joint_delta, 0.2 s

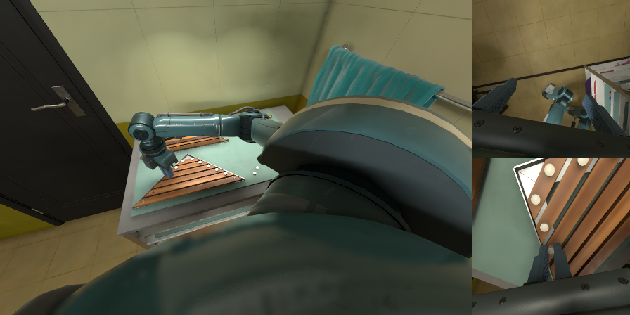R joints 57 34 -63 92 64 -97 -49, 485 -169 37, 1 1 -100, -99 -15 -1, 11. L joints 98 97 -78 121 -81 107 -123, 301 436 238, 1 0 -100, 52 -85 0, 110. Torso joints 265. Base. Head -51 48. Camera 76 -61 504, 42 -52 -74, -78 -63 0

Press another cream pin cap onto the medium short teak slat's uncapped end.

R485493490478487523489489 L499493500495499502502500 T499 B500500500
